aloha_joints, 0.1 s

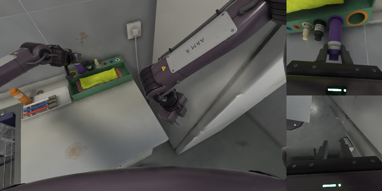R joints 121 3 -139 116 -64 20 -41, 363 -171 128, -8 -47 -88, 75 -61 26, 32. L joints 74 51 -86 74 -35 -25 105, 727 339 141, 70 7 -71, -9 100 0, 33. Torso joints 759. Base. Camera 128 -1 658, 56 -3 -83, -5 -100 0
[1.286, 0.886, -1.500, 1.297, -0.613, -0.434, 1.826, 0.30, 2.109, 0.045, -2.420, 2.022, -1.115, 0.357, -0.709, 0.29, 0.759, 0.000, 0.000, 0.000]

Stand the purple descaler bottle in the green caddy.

[1.276, 0.886, -1.502, 1.294, -0.598, -0.434, 1.821, 0.24, 2.109, 0.045, -2.420, 2.023, -1.116, 0.357, -0.709, 0.29, 0.759, 0.000, 0.000, 0.000]
